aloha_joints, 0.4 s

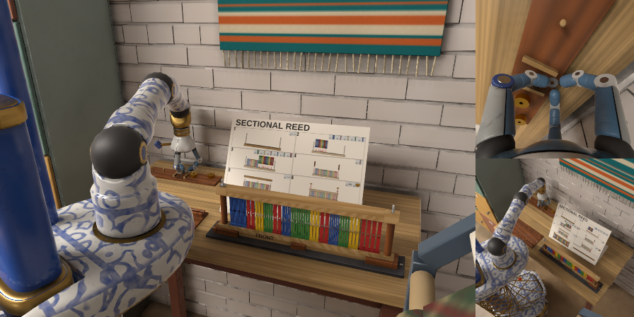R joints -37 75 4 46 -4 60 21, 548 395 8, -1 0 -100, 94 34 -1, 19, tips 0 -18 132, 15 9 132, -15 9 133. Torso joints 585. Base. Camera -354 -722 664, 67 63 -39, 67 -74 -3
[-0.651, 1.314, 0.067, 0.800, -0.068, 1.041, 0.362, 0.13, 0.000, -0.018, 0.132, 0.015, 0.009, 0.132, -0.015, 0.009, 0.133, 0.585, 0.000, 0.000, 0.000]

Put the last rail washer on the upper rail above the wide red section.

[-0.652, 1.304, 0.067, 0.813, -0.068, 1.038, 0.363, 0.14, 0.000, -0.018, 0.133, 0.015, 0.009, 0.133, -0.015, 0.009, 0.133, 0.585, 0.000, 0.000, 0.000]
